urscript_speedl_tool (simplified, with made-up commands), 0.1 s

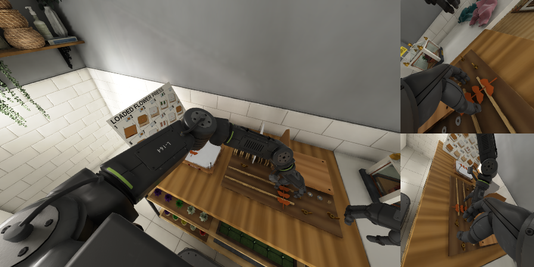R 412 415 83, 0 100 0, -52 0 85, 30, tips 13 18 105, 19 61 105, 5 60 106, -9 34 55, -18 33 50. L 342 530 235, 0 100 0, -90 0 43, 56, tips 13 -5 105, 20 -74 106, 5 -74 106, -8 -34 55, -18 -33 50. Base. Head 26 43. Camera 1400, 0 68 73, 100 0 0

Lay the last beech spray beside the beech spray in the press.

right: speedl(in_tool([0.000, 0.000, 0.000, 0.00, 0.00, 0.00]), a=5)
right: rq_move(160)
right: set_thumb([0.000, 0.000, 0.000])
right: set_index([0.000, 0.000, 0.000])
right: set_middle([0.000, 0.000, 0.000])
right: set_ring([0.000, 0.000, 0.000])
right: set_little([0.000, 0.000, 0.000])
left: speedl(in_tool([-0.010, -0.006, 0.053, 0.00, 0.00, -0.04]), a=5)
left: rq_move(77)
left: set_thumb([0.000, 0.000, 0.000])
left: set_index([0.000, 0.000, 0.000])
left: set_middle([0.000, 0.000, 0.000])
left: set_ring([0.000, 0.000, 0.000])
left: set_little([0.000, 0.000, 0.000])
set_base([0.000, 0.000, 0.00])
set_head([0.00, 0.00])
